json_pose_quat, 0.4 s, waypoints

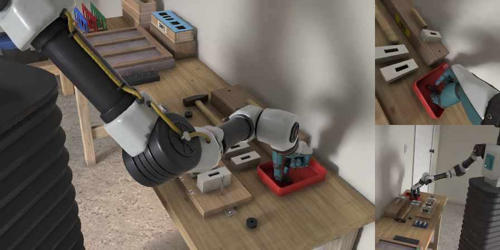R 403 -555 824, 0 -1 -100, 97 -25 0, 13, tips 15 27 124, 15 67 126, 6 43 71, -9 39 62, -22 39 57. Base. Camera -444 -652 1504, 77 32 -55, 40 -92 1
{"arm": {"position": [0.403, -0.555, 0.824], "rotation": [0.001, 0.790, 0.613, -0.004], "gripper": 0.013, "thumb": [0.015, 0.027, 0.124], "index": [0.015, 0.067, 0.126], "middle": [0.006, 0.043, 0.071], "ring": [-0.009, 0.039, 0.062], "little": [-0.022, 0.039, 0.057]}, "base": [0.000, 0.000, 0.000]}

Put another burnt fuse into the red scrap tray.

{"arm": {"position": [0.399, -0.546, 0.864], "rotation": [-0.001, 0.793, 0.609, 0.002], "thumb": [0.015, 0.026, 0.124], "index": [0.015, 0.066, 0.126], "middle": [0.007, 0.043, 0.074], "ring": [-0.009, 0.040, 0.065], "little": [-0.021, 0.039, 0.059]}, "base": [0.000, 0.000, -0.001]}
